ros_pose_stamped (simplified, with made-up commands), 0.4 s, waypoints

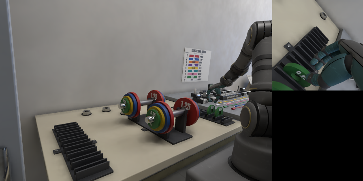R 383 -305 103, 0 0 -100, 100 0 0, 18, tips 13 24 104, 20 54 105, 5 54 106. Base. Camera -78 557 301, 80 -57 -18, -57 -82 4
pose: {position: {x: 0.3834, y: -0.3055, z: 0.1027}, orientation: {x: -0.705, y: -0.709, z: 0.001, w: 0.000}}
gripper: {position: 0.0177}
thumb: {thumb_x: 0.0128, thumb_y: 0.0241, thumb_z: 0.1042}
index: {index_x: 0.0199, index_y: 0.0543, index_z: 0.1050}
middle: {middle_x: 0.0053, middle_y: 0.0545, middle_z: 0.1055}
base: {forward: 0.0000, left: 0.0000, turn_left: 0.000}

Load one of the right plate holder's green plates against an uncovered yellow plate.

pose: {position: {x: 0.3842, y: -0.3047, z: 0.0693}, orientation: {x: -0.705, y: -0.709, z: 0.001, w: 0.001}}
gripper: {position: 0.0182}
thumb: {thumb_x: 0.0130, thumb_y: 0.0237, thumb_z: 0.1043}
middle: {middle_x: 0.0053, middle_y: 0.0552, middle_z: 0.1057}
base: {forward: -0.0001, left: -0.0002, turn_left: 0.000}
